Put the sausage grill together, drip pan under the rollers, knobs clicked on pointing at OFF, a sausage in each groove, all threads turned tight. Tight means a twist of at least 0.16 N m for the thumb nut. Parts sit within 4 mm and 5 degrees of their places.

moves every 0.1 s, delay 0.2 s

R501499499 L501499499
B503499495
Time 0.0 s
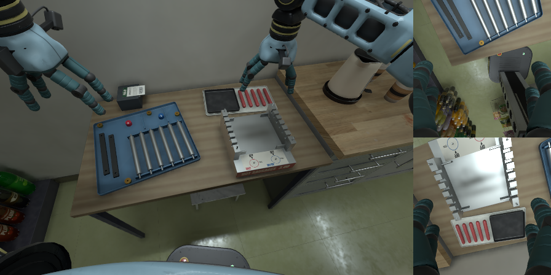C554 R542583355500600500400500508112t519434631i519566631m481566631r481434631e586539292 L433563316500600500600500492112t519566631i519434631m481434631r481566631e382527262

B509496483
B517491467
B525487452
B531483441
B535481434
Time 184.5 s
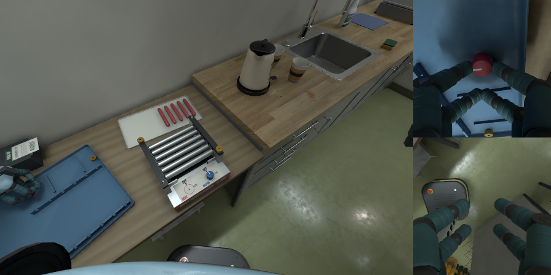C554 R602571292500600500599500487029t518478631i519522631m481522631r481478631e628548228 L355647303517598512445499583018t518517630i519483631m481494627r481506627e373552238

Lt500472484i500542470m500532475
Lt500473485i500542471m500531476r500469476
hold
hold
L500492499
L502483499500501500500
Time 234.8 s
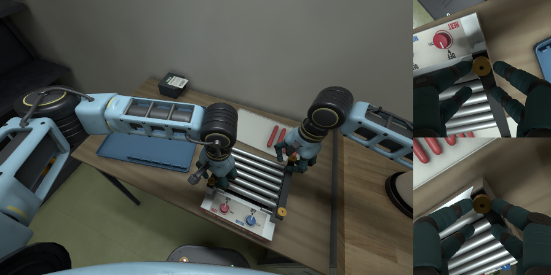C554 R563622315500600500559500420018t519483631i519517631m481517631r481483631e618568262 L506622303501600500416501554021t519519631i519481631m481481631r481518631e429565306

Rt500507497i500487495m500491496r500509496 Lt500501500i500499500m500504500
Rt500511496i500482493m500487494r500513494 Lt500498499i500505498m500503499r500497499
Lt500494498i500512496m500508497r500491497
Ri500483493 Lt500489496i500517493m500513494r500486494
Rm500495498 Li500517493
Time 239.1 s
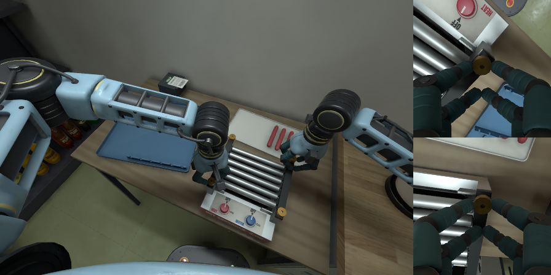C554 R564622313500600500594500466021t518481630i519519631m481508627r481492627e616578258 L502622304500600500402500482021t519518631i519482631m481491628r481507628e427552307

R507499498500452500500m500506502r500494502 L492500495500452500500t499501500m500491502r500510502
R509500499500439500500t500500501i500501501m500508503r500492503e506489496 L491500494500439500500m500494502
R510500502500432500500i500501500m500508503r500492503e506488497 L492499492500432500500r500504501
R510499504500429500500t500499500m500506502r500494502 L493500490500430500500
R508499506500429500500r500496501 L495500488500429500500
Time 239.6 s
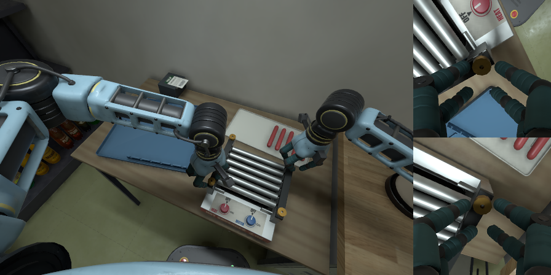C554 R567622313500600500597500524027t518479631i519522631m481517629r481483629e618575256 L500622303500600500428500430028t518522631i519478631m481479631r481520630e425553307

R507499508500428500500 L497500488500428500500e498501500
R505499509500428500500e499497505 L499499488500428500500e501502500
R503499510500429500500m500501500e498496507 L502499488500429500500e503503501
R499499510500429500500 L505499489500429500500
R497500511500429500500 L506500490500428500500
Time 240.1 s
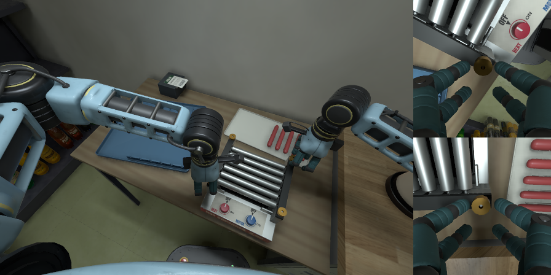C554 R571622317500600500524500597028t518478631i519522631m481521631r481479631e618572257 L499622298500600500528500404028t518522631i519478631m481478631r481522631e424554306

R494500510500428500500 L508500492500428500500
R493499509500428500500 L509500494500428500500
R491499506500428500500 L510500497500429500500
R490499505500429500500 L510500499500429500500
R488499502500429500500 L511500502501429500500
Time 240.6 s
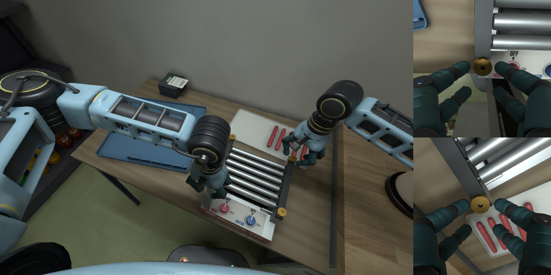C554 R569622321500600499425501566028t518478631i519522631m481522631r481479631e616572262 L502622295500600500598500480028t518522631i519478631m481478631r481522631e428557307

R488499500500429500500 L510500504501428500500
R488499498500429500500e498495506 L508500506500428500500
R488499495500428500500 L506499507500428500500
R489499493500428501500 L504499509500429500500
R491499491500428500500 L502499510500429500500e500503500
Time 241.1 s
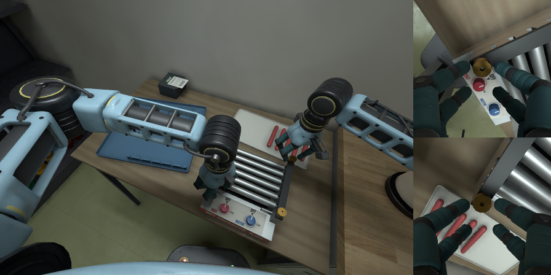C554 R565622322501600500406500465028t518478631i519522631m481522631r481479631e615571265 L507622296500600500563500578028t518522631i519478631m481478631r481522631e431561307

R494499490500429500500 L500499510501429500500e500505499
R495499489500429500500 L498500510501429500500e497505499
R498499488500429500500 L495500509500429500500
R500500488500430500500t500504500i500496500m500496500r500504500 L493500509500430500500t500496500i500505500m500505500r500495500
R501499490500438500500 L492499507500438500500
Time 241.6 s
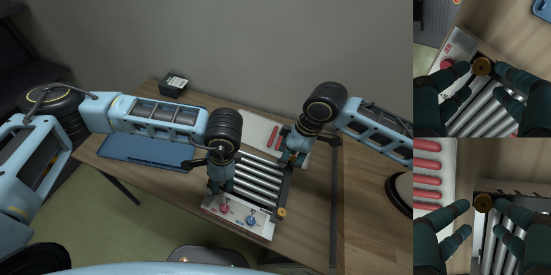C554 R562622318500600500488500401028t518478631i519522631m481522631r481479631e616570264 L507622301500600500461500592028t518522631i519478631m481478631r481522631e431564307

R502499491500450500500t500504500i500496500 L493500504500450500500t500496500i500505500m500506500r500495500
R501499494500469500500t500504500i500495500m500496500r500504500 L495500502500469500500t500496500i500501500m500505500r500495500
R501500497500485500500t500504500i500501500m500496500r500504500 L497500501501485500500t500496500r500496500
Rt500504500i500501500 Lt501500500i500503499m500502499r500499499
Rt500502499i500495498m500498499r500503499 L499500499500499500500t500497499i500510497m500507497r500494498
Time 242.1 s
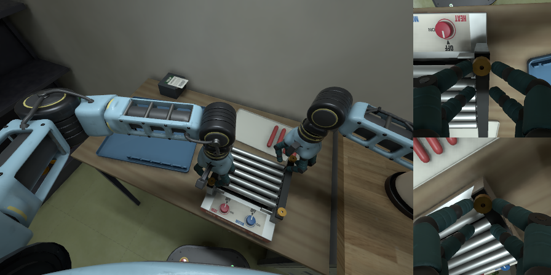C554 R562622315500600500560500420019t518483631i519518631m481517631r481483631e618568262 L505622304500600500408500539019t518517631i519482632m481485631r481516631e429566306

Rt500505498i500488496m500492497r500508497 Lt500493497i500516494m500512495r500489495
R499499499t500509496i500482493m500487494r500513494 Lt500491496i500518493m500514494r500486494
R499499500500502500500t500512495i500480492m500485493r500515493 L499499499500502500500t500489496i500520492m500513494r500487494
R498499501500513500500t500518491i500472486m500481489r500519489 L501499498500513500500t500483492i500529485m500518489r500481489
R497499502500527500500t500518491i500470485m500482490r500518490 L503499497500527499500t500482492i500530484m500519488r500480489
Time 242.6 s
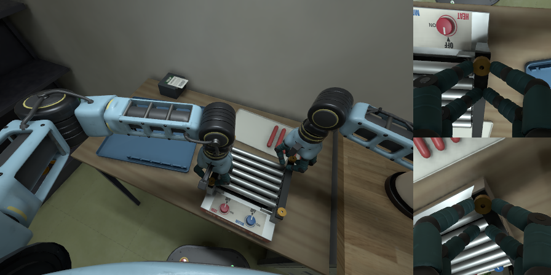C554 R562622315500600500562500421016t518485630i519517630m481507627r481494627e618568262 L505622304500600500407500537016t518515630i519483631m481495628r481507628e429566306

R497499505500543500500t500519491i500469484m500481489r500518489 L505499495500543499500t500481491i500532483m500521487r500479488
R497499507500554500500e495502507 L505499493500554500500
R498499508500560500500 L505499491500561500500
R500499509500562500500 L504499490500563500500
R501499508500563500500 L501499489500563500500
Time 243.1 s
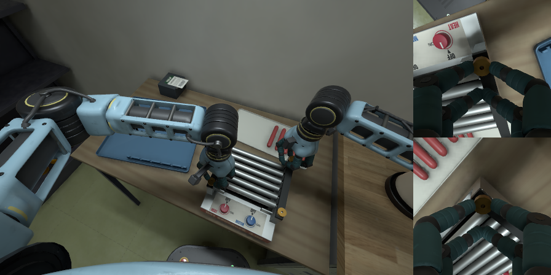C554 R562623317500600500513500401014t518486630i519516630m481505626r481495627e616569264 L507623302500600500439500579014t518515630i519484631m481495627r481506628e431564307

R503499508500563500500 L499499489500563500500
R504499507500563499500 L497499489500564500500
R506499506501563499500 L496499489500564500500
R507499505501563499500 L494499490500564500500
R508499503500563500500e502499498 L492499492500563500500
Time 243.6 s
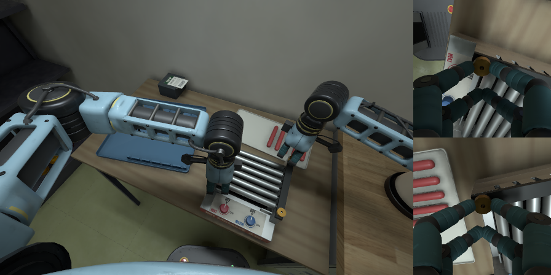C554 R563623321500600500426499432014t518486630i519516631m481505626r481495627e615572265 L508623298500600500531500595014t518515630i519484631m481495627r481506628e432562307

R508499501500563500500 L490499493500563500500
R509499500500563500500 L489499495500563500500
R508499498500563499500 L489499497500564500500e491489500
R508499496500563499500 L488499498500564500500
R507499494500563500500 L488499501500564500500
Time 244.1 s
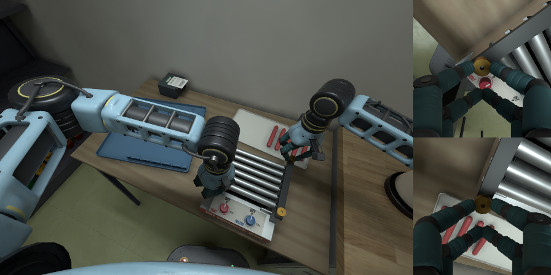C554 R567623322500600500402500522014t518486630i519516631m481505626r481495627e616572263 L504623295500600500596500529014t518515630i519485631m481495627r481506628e429559307

R506499493501564500500 L489499503500563500500
R504499492500564500500 L490499505500563500500
R503499491500563499500 L491499506500562500500
R501499490500563500500 L493499506500555500500
R500499490500563500500 L494499506500546500500
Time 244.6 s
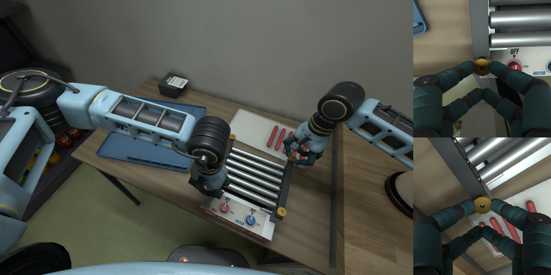C554 R570622319500600500462500593014t518485630i519516630m481505626r481495627e618573259 L500622296500600500578500438014t519515630i519485631m481495627r481506628e425555307

R498499490500564500500e502500495 L496500505500536500500
R496499491500562500500e501500497 L497499504500527500500
R495499492500555500500 L498499502500517500500
R495499494500546500500
R496499495500536500500
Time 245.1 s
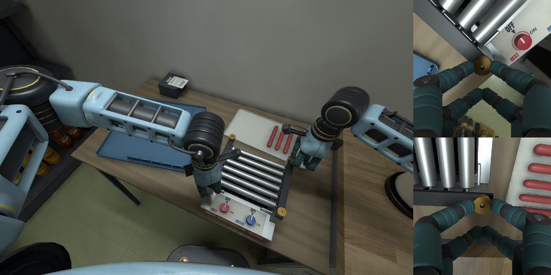C554 R570623315500600500553500585014t518485630i519516630m481505626r481495627e619573256 L499623298499600500529500404014t519515630i519485631m481495627r481506628e424554307

R496499497500528499500
R498499498500517499500
hold
R500499499500503500500
hold
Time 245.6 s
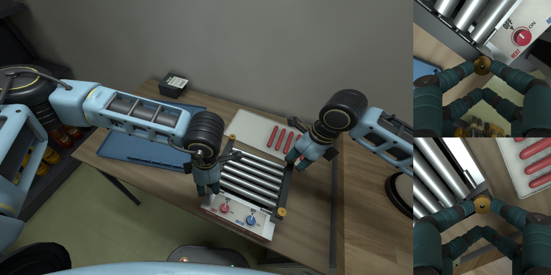C554 R569623314500600500585500553014t517485630i519516630m481505627r481495627e619574256 L499623298499600500525500403014t520515630i519485631m481495627r481506628e424554307

hold
R498499499500511500500
R497499498500519500500
R497499498500518500500i499470484
Ri499470484
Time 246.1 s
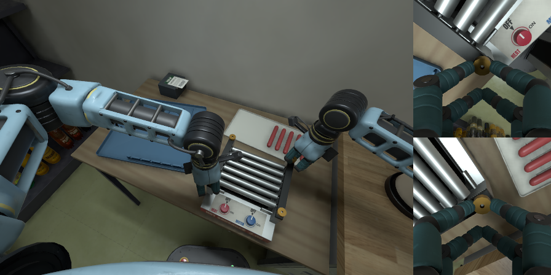C554 R568623313500600499589500546014t517485630i519516630m481505626r481495627e618575256 L499623298499600500525500403014t520515630i519485631m481495627r481506628e424554307

Ri498470484
Rt502519491i498470483
Ri498470483
Rt501515494i499477489m500486492r500514492 Lt499486494i501524488m500516491r500484491
Rt500505498i499492497m500495498r500505498 Lt500495498i500509497m500506497r500495497
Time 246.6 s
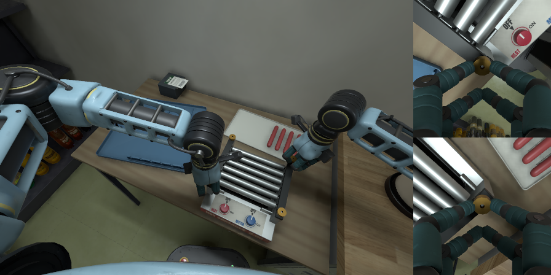C554 R568623313500600499593500536014t517485630i519516630m481505627r481495627e618575256 L499623298499600500525500403014t520515630i519485631m481495627r481506628e424554306

Rt500499500i500501500m500501500r500499500 Lt500501500i500499500m500499500r500501500
Rt500497500i500503500m500503500r500497500 Lt500503500i500497500m500497500r500503500
Rt500496500i500505500m500504500r500496500 Lt500504500i500495500m500495500r500504500
Lt499506501i500494500m500489502r500510502
Ri500502500m500504501r500496501 Lt499504501i500496500m500488503r500511503
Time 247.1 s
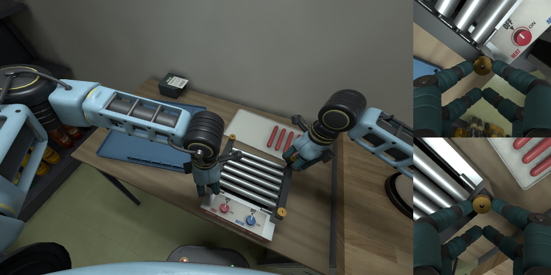C554 R568622313500600499594500535021t517482630i519519631m481509627r481492627e618575256 L499622298499600500525500403021t520519630i519482631m481492628r481509628e424554306

Rt501499500i500501500m500508502r500492502 Lt499501501m500490503r500510503
R499498499t501499500m500509503r500490503 L499498499m500493501
R499492499t501498501m500508503r500491503 L499492499m500496501r500504501
R500484500501501500500i500501500m500506502r500494502 L497484500
R505479507501505499500r500496501 L489478501500497499500
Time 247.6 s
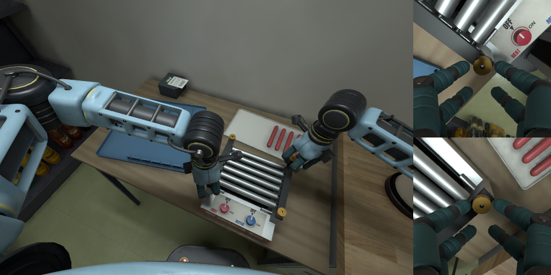C554 R568622313500600499594500535026t518479631i519521631m481518630r481482630e618575256 L499622298499600500524500403028t519522631i519478631m481479631r481521631e424554306

R510478515501510497500t501501500i500499500m500500501r500500501 L479474501500492499500
R517482528501517495500m500500501r500500501 L463472503500487500500
R523489538501523493500 L452471504500483500500
R524502540501526493500 L444471505500480500500
R522516536501527492500 L442471506500479501500
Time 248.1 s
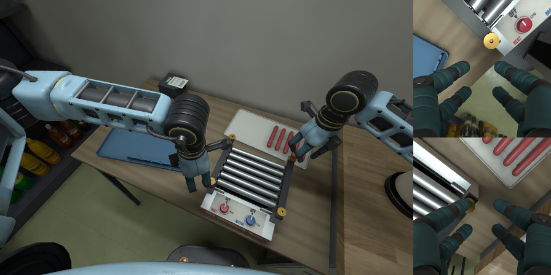C554 R574614322504600500598496518026t519479631i519521631m481520631r481479631e616574262 L488611299501600500537500407028t519522631i519478631m481478631r481522631e411549302

R518530529501527492500 L441470505499479501500e447488458
R515538523501525492500 L441470505499479501500
R511535516501520494500 L442470505499479501500
R507527511501515495500e490506509 L442470505500479501500
R504515505 L441470505500479501500
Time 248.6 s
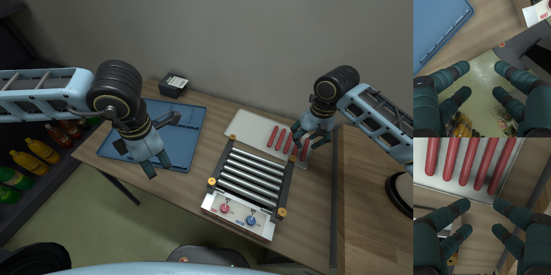C554 R582625335514599496597486480025t519479631i519520631m481521632r481479632e609578269 L463597302501600500564500423028t519522631i519478631m481478631r481522631e388545283

R502507502 L441470505500478501500
L441470505499478501500
L442470505500479501500
R500500499500500500500 L442470505500479501500
L442470505500479501500
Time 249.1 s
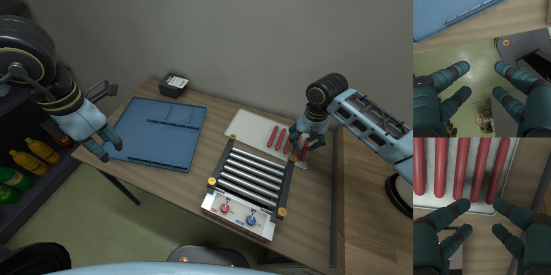C554 R583630337516599496595483473025t519479631i519520631m481521632r481479632e608579270 L437584305501600501585499448028t519522631i519478631m481478631r481522631e376547261

R500499499 L444471505499480501500
L449473505499481501500
L460479504500485501500
L472485502500489501500
L484492501
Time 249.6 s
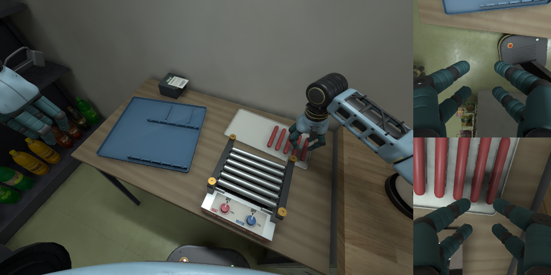C554 R583629337516599495595483473025t519479631i519520631m481521632r481479632e608579270 L414573307502600500597499474028t519522631i519478631m481478631r481522631e374549250

L493496500
hold
hold
hold
hold
hold
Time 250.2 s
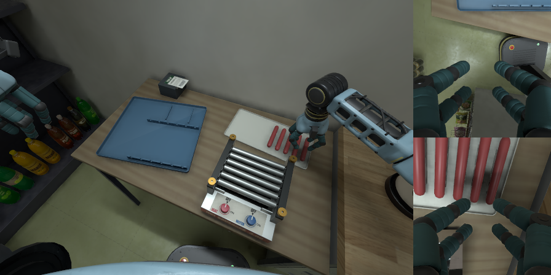C554 R583629337516599495595483473025t519479631i519520631m481521632r481479632e608579270 L410571308501600500598499479028t519522631i519478631m481478631r481522631e374549249

R502500499
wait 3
B500500501
B496499511
B491498528
B485496545
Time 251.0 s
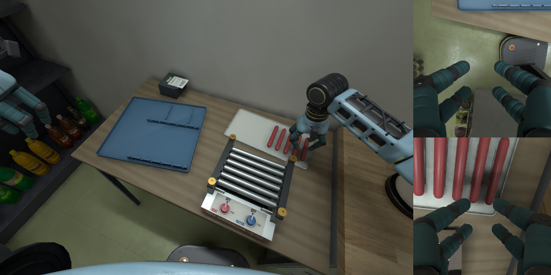C554 R584630337516599495595483473025t519479631i519520631m481521632r481479632e609579270 L410571308501600500598500479028t519522631i519478631m481478631r481522631e374549249

B483495554
B483495552
B487497541
B493498523
hold
